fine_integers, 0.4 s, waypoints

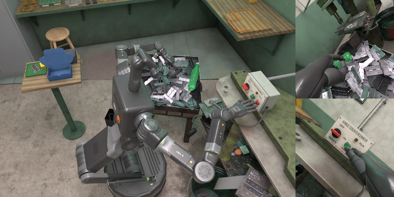R 611 -227 959, 47 8 -88, 86 15 48, 29, tips 56 104 74, 27 143 97, 4 152 104, -17 142 102, -40 122 85. L 471 492 759, 4 -3 -100, -74 67 -5, 0, tips 33 -78 95, 29 -110 121, 5 -40 64, -10 -38 58, -22 -38 54. Base. Camera -124 -846 2017, 19 64 -74, 95 -31 -2
61126,-22717,95886,17769,21191,5370,2876,5553,10396,7444,2672,14346,9694,449,15197,10365,-1707,14163,10169,-4042,12237,8516,47150,49172,75946,-12702,28476,-679,0,3291,-7836,9486,2865,-11007,12119,547,-4013,6436,-956,-3793,5824,-2196,-3751,5438,0,0,0

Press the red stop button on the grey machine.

57865,-22396,95896,17849,21265,5265,3071,5489,10397,7423,2676,14345,9696,349,15597,9865,-1754,14446,9786,-4041,12165,8582,47235,49185,75851,-12712,28482,-674,0,3280,-7803,9516,2868,-11024,12113,545,-4015,6427,-960,-3797,5818,-2179,-3760,5440,5,5,0
